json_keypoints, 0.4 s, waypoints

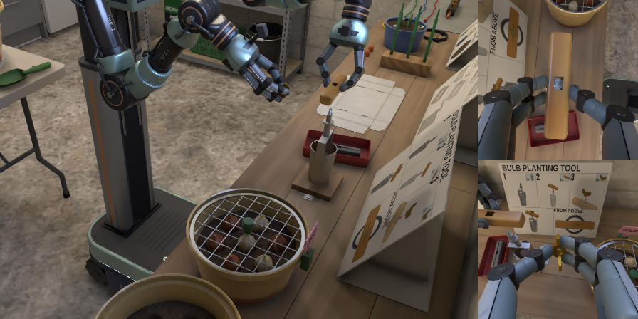R 584 -214 332, 77 16 -62, 20 -98 0, 7, tips 0 -15 145, 12 9 146, -12 10 146. L 655 -50 300, 3 -45 -89, -100 -6 0, 22, tips 0 20 145, 12 -19 147, -12 -18 146. Base. Camera 935 -1042 804, -38 71 -59, 87 49 4
{"right": {"points": [491.7, -233.0, 406.1, 581.6, -200.5, 332.3, 587.0, -227.1, 332.3], "thumb": [0.0, -14.6, 145.2], "index": [11.5, 9.3, 146.1], "middle": [-11.5, 9.9, 146.5]}, "left": {"points": [651.8, 4.3, 406.8, 634.3, -51.4, 300.0, 675.7, -48.7, 299.9], "thumb": [0.0, 19.7, 145.0], "index": [11.5, -19.4, 146.5], "middle": [-11.5, -18.5, 146.3]}, "base": [0.0, 0.0, 0.000]}

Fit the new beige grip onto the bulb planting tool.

{"right": {"points": [492.0, -232.0, 406.1, 582.6, -203.0, 332.4, 586.7, -222.6, 332.3], "thumb": [0.0, -3.2, 140.3], "index": [11.5, 0.5, 142.3], "middle": [-11.5, 0.7, 142.5]}, "left": {"points": [656.3, 2.2, 382.6, 641.7, -53.7, 276.5, 668.5, -51.8, 275.3], "thumb": [0.0, -1.4, 136.1], "index": [11.5, -1.4, 139.5], "middle": [-11.5, -1.6, 139.4]}, "base": [0.0, 0.1, 0.000]}
